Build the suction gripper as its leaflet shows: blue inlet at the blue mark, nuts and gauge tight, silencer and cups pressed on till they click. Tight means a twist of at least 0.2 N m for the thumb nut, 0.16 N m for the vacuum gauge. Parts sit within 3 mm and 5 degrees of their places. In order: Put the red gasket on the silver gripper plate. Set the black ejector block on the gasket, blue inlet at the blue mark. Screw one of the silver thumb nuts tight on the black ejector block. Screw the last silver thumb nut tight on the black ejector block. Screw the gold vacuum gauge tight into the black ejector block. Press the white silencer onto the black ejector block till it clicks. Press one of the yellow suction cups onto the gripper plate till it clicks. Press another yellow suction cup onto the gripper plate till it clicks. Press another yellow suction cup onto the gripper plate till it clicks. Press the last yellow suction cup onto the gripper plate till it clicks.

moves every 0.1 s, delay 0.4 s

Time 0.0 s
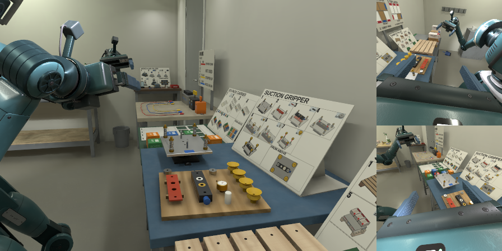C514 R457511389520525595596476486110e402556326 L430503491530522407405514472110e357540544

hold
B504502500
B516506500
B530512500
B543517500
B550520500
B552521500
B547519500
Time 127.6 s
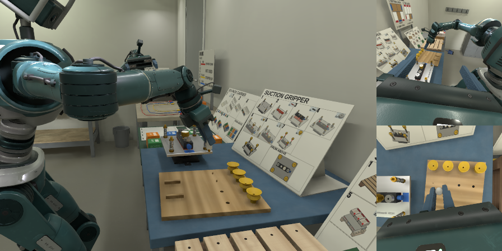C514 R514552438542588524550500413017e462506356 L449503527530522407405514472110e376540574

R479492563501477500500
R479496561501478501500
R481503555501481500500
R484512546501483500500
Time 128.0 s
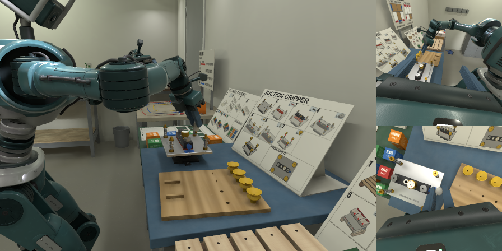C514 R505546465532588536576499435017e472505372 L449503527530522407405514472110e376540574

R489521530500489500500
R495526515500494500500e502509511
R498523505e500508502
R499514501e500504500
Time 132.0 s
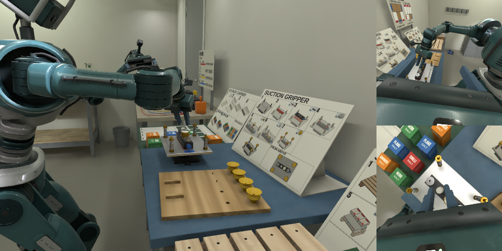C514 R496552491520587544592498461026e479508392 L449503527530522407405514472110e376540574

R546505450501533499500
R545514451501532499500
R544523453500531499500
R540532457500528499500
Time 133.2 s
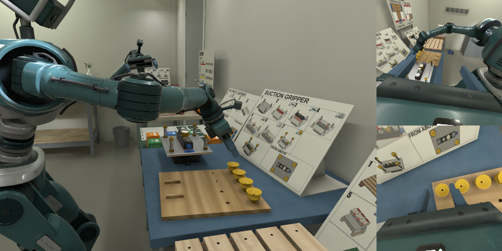C514 R539570446551586507513500401050e474514377 L450503527530522407405514472110e376540574

R500505500
R500510500
R500515500499499501500
R500516500
R499514500500500500500
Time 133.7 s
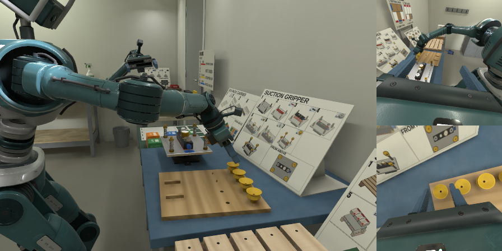C514 R539572446552585507512500401050e475515378 L449503527530522407405514472110e376540574

R499509500
R500504501
hold
hold
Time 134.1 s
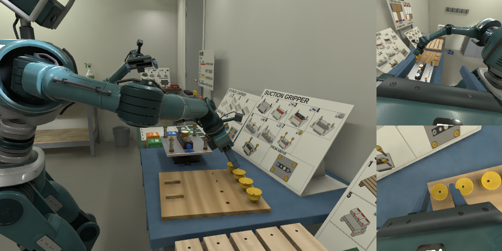C514 R539579446551586506513499401050e475517379 L449503527530522407405514472110e376540574

R500500499500500500483
hold
R500500500
hold
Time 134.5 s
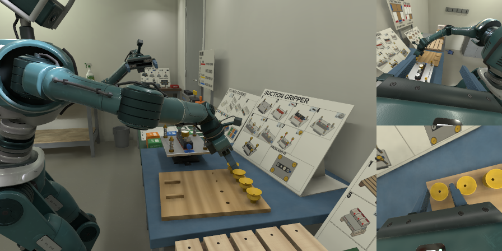C514 R539580446551586506512500401050e475518379 L449503527530522407405514472110e376540574

hold
hold
R500495501500500500493
R499489502500499500504
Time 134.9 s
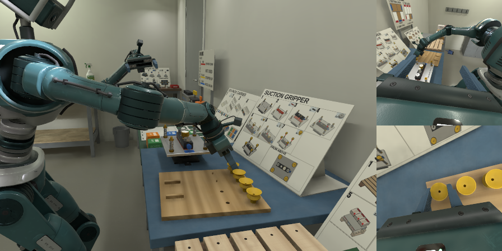C514 R539580446551586506512500401038e475518379 L449503527530522407405514472110e376540574

R497478505500498500500
R493469510500496500500
R487461521500492500500
R482458532500488500500e505484508
R476461541500484501500e507484514
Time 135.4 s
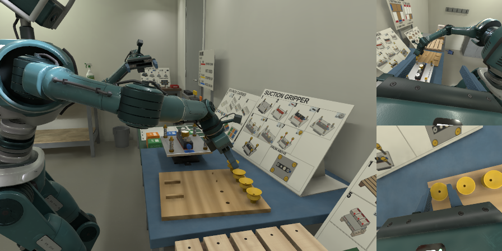C514 R539576447551586507514500401038e475516378 L449503527530522407405514472110e376540574

R471464548500481501500e507486516
R469470552500480500500e508489522
R468475554501480500500e508490525
R466481556501479501500
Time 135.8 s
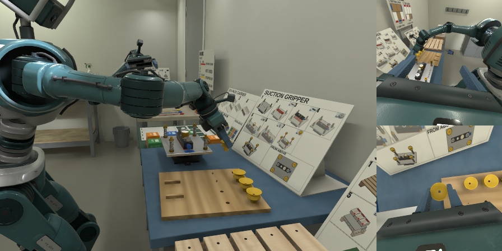C514 R531559459549586515530500405037e476510381 L449503527530522407405514472110e376540574

R465486556500478500500
R468495553500479500500
R472503547501482500500
R480508533501487501500
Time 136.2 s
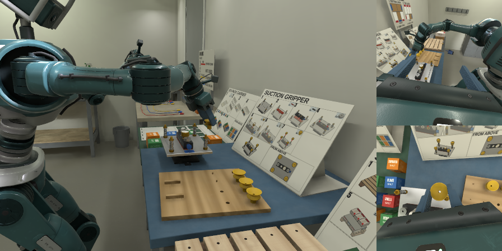C514 R516548482542586530557500418037e480505392 L449503527530522407405514472110e376540574

R489509518500493500500
R496506507500497500500
hold
hold
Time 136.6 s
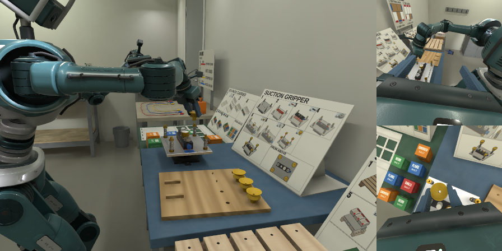C514 R504548501533586539577500436037e481506405 L449503527530522407405514472110e376540574

hold
hold
R500500499
hold
hold
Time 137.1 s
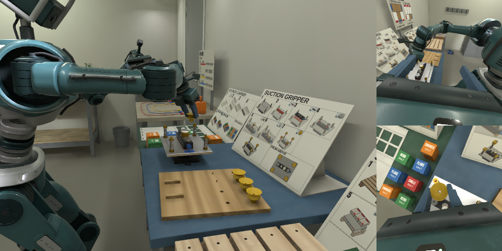C514 R503549503532586540578500438037e481507406 L449503527530522407405514472110e376540574

hold
R501501504
R503501508
R506502514
R507503518500500499500
R507504518
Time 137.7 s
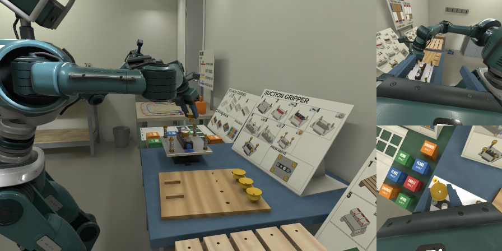C514 R503549503532586540578500438037e481507406 L449503527530522407405514472110e376540574

R505505514
R503506507
R501508502
R500508500
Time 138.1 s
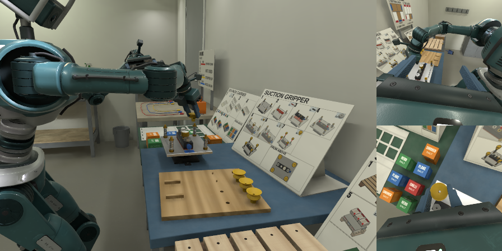C514 R506551510533586540578499438037e481508413 L449503527530522407405514472110e376540574

R500508500
R500508500
R500508500
R500506500
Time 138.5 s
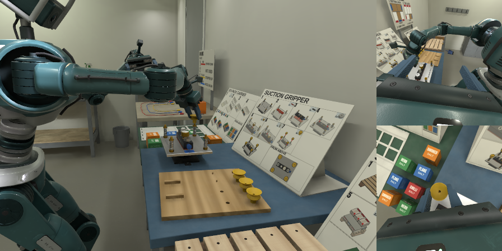C514 R507554512533586540578499438037e481509415 L449503527530522407405514472110e376540574

R500506500
hold
R500505500
R500502500
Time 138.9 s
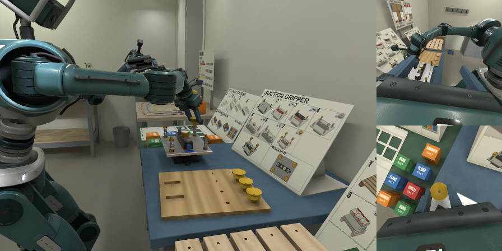C514 R507556512533585540578499438037e481511415 L449503527530522407405514472110e376540574

R500499500
R500498500
hold
hold
R500498500500500500514
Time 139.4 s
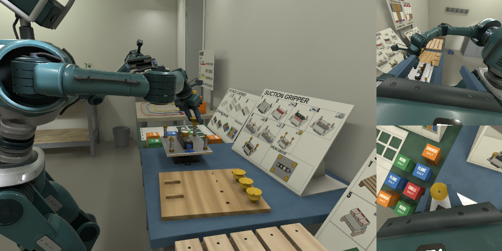C514 R507556512533585540578499438037e481511415 L449503527530522407405514472110e376540574

R500498500500500500513
hold
hold
hold
hold
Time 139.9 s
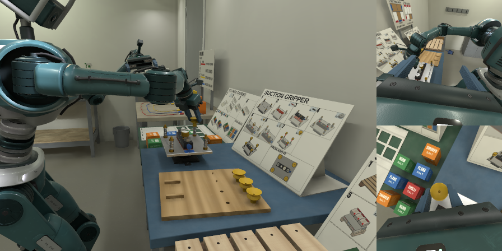C514 R507555512533586540578499438048e481510415 L449503527530522407405514472110e376540574

R500497500
R500491500
R500483499
R501477496500501500500e501485497
R506477485500504500500
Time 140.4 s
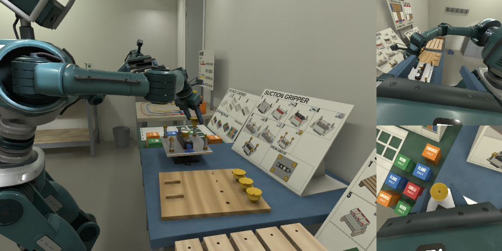C514 R507555512533586540578499438050e481510415 L449503527530522407405514472110e376540574

R512480473500508500500
R518490457500512501500
R522499446500515501500
R525508440499517501500
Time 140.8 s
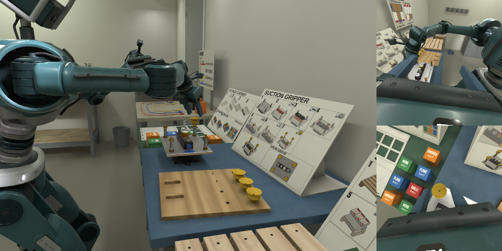C514 R508546509534586539577499436050e481505413 L449503527530522407405514472110e376540574

R525513439499517500500
R525517440499517500500
R525519439500517501500
R524521440500517501500e488504464
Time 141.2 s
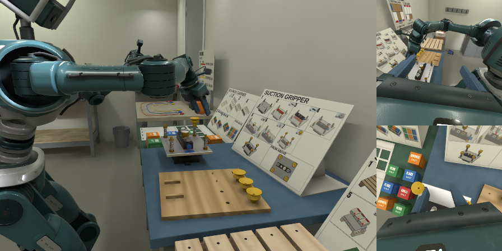C514 R517545488540586531562500421050e480505397 L449503527530522407405514472110e376540574

R524522441499517500500
R523525443499516500500
R522529445500516501500
R520530450500514501500
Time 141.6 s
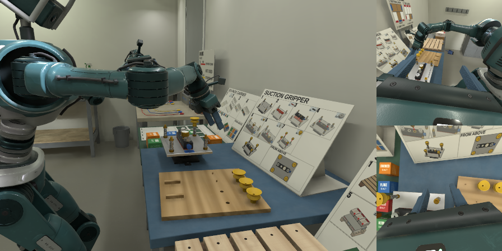C514 R528553462546586521540500408050e476508381 L449503527530522407405514472110e376540574

R517530458500511500500
R511524473500508500500
R506516485499505500500
R502508494
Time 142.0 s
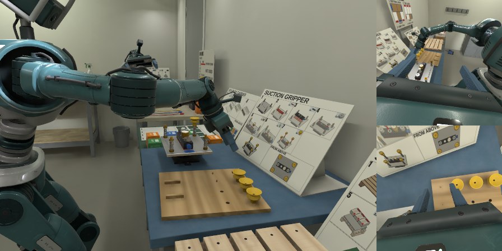C514 R538565439549587509518500402050e472511370 L449503527530522407405514472110e376540574

hold
R500500500
hold
R500500500
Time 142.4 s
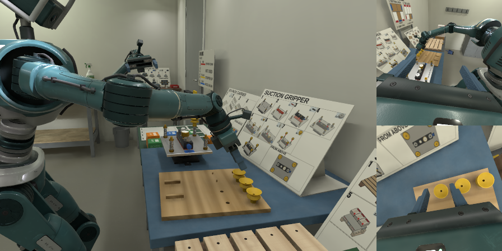C514 R542572431549587505510500401050e470513369 L449503527530522407405514472110e376540574

R500504500
R500509500
R500515501
R500518501
R500514500
R500509500e501500502
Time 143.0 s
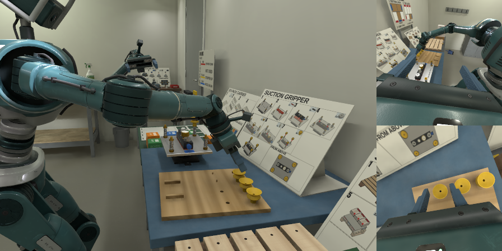C514 R542575431549587505510500401050e470514369 L449503527530522407405514472110e376540574

R500504500
hold
hold
R500500500500500500482
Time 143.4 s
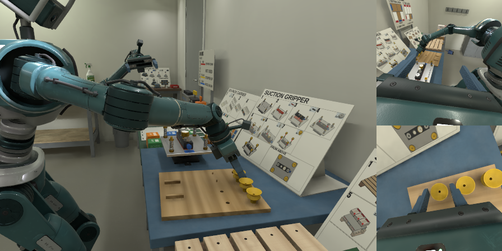C514 R542580431549587505510500401050e471516370 L449503527530522407405514472110e376540574

hold
hold
hold
hold
hold
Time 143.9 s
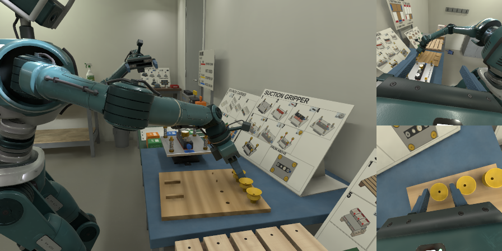C514 R542580431549587505510500401044e471515370 L449503527530522407405514472110e376540574

R499496500500500500493
R499490501500499500504
R497479503
R494470506500498500500
R488463513500495500500
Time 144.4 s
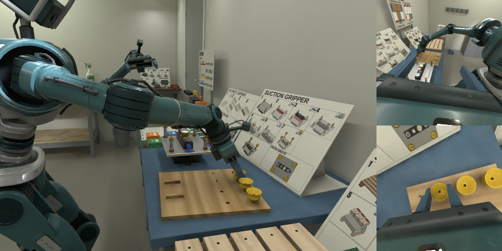C514 R541580431549587505510500401037e471515370 L449503527530522407405514472110e376540574

R480460520500492500500
R471462529500488501500
R464466536500485501500
R459472542500483500500e505489507
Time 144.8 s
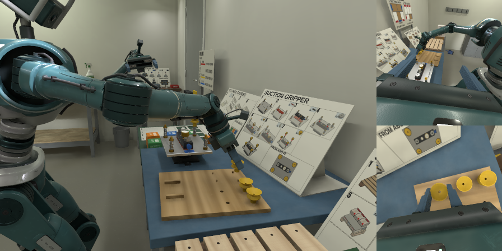C514 R539568434549587507514500401037e470512368 L449503527530522407405514472110e376540574

R456477544501482500500e506489509
R454483545500481501500
R452487547500481501500
R452491547500481501500
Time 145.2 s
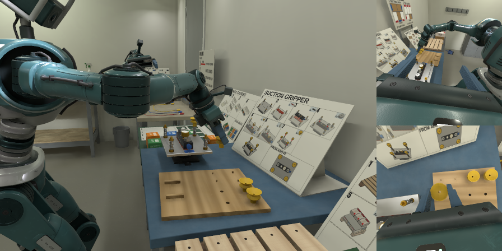C514 R524553448547587517534500406037e471507369 L449503527530522407405514472110e376540574

R452494547501481500500
R453497547501480500500
R453500547500480500500e512498535
R455503545500482501500e511497537
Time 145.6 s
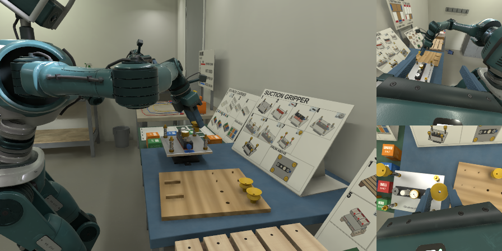C514 R503547468540587529559500419037e475505377 L449503527530522407405514472110e376540574

R459505539500484501500
R470506528501488500500
R482506517501493500500
R492504508500497500500
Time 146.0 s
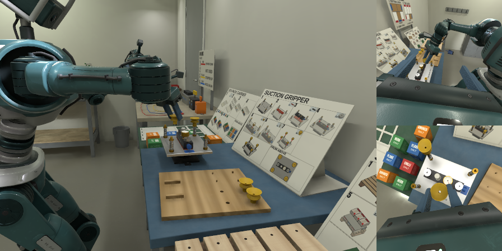C514 R483547487531587539579500439037e480505392 L449503527530522407405514472110e376540574

R498501503500499500500
R500500500
hold
R500500500
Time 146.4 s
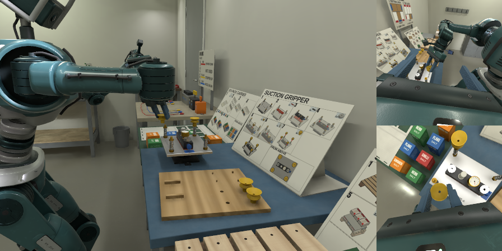C514 R473549495525587542586500449037e481506400 L449503527530522407405514472110e376540574

R501500504
R502501508
R504502514
R505503519
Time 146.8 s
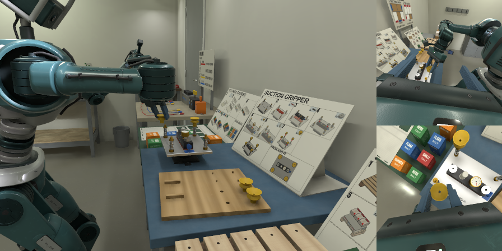C514 R473549496525587543586500449037e481506400 L449503527530522407405514472110e376540574

R504504518
R503505513
R502507507
R501508503
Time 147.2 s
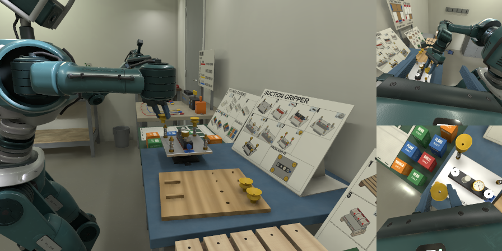C514 R475550501525587543586500449037e481507405 L449503527530522407405514472110e376540574

R501508501
R500508500
R500508500
R500507500
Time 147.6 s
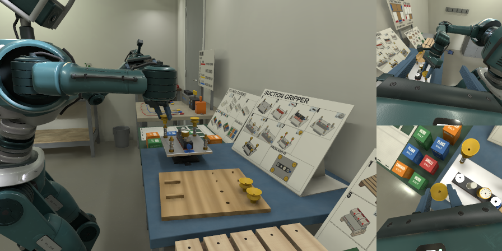C514 R476553505525587543586500449037e481508409 L449503527530522407405514472110e376540574

R500506500
R500506499499500500500
hold
hold
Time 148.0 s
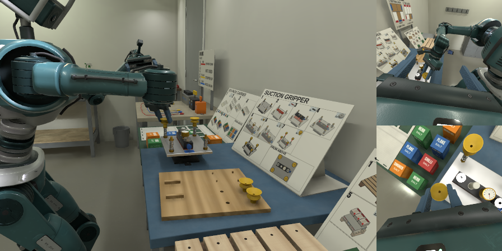C514 R476556505525587543586500449037e481510409 L449503527530522407405514472110e376540574

R500502499
R500499499
R500498500
hold
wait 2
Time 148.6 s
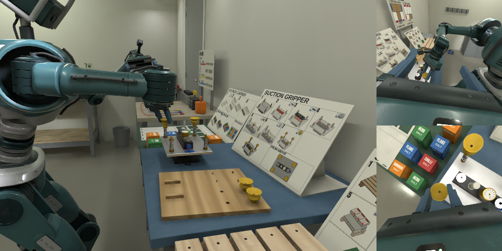C514 R476556505525587543586500449037e481510409 L449504527530522407405514472110e376540574

R500498500500500500514
R500498500500500500513
hold
hold
hold
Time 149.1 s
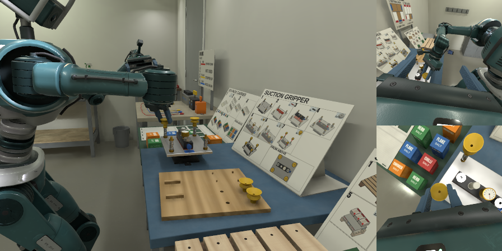C514 R476556505525587542586500449037e481510409 L450503527530522407405514472110e376540574

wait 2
R500496499
R500491500
R500483500
R501477499
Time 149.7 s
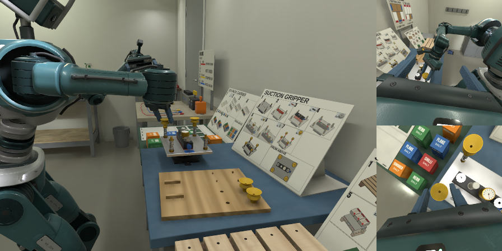C514 R476555505525587542586500449050e481510409 L449503527530522407405514472110e376540574

R506476493500502500500e500485493 Le500500500
R512479484500505500500
R522485470500509500500
R531493459500513500500
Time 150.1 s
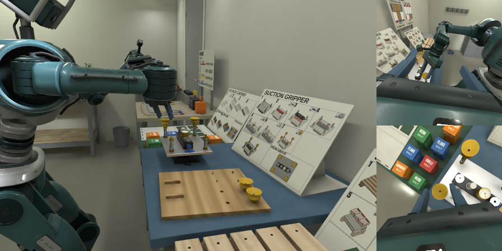C514 R476549505525587542586500449050e481506409 L449503527530522407405514472110e376540574

R538500450500515500500
R540504446500516500500
R540507445500517500500e487501453
R540509445500517500500
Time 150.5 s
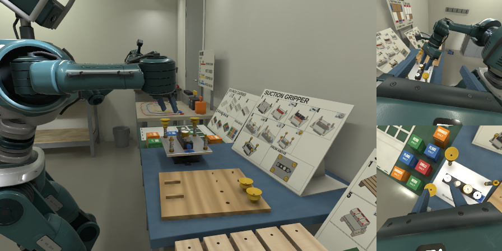C514 R485542493530587539579500439050e481503398 L449503527530522407405514472110e376540574

R540510446500517499500
R541512445500517499500
R540514446499517500500
R539515446499516500500
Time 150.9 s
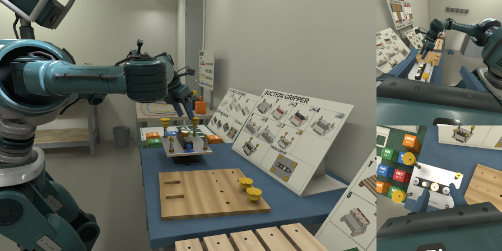C514 R502545470539587531562500422050e476504379 L449503527530522407405514472110e376540574

R539517447500516500500
R538520448500516500500e489501484
R538523449500516499500
R536526452500515499500
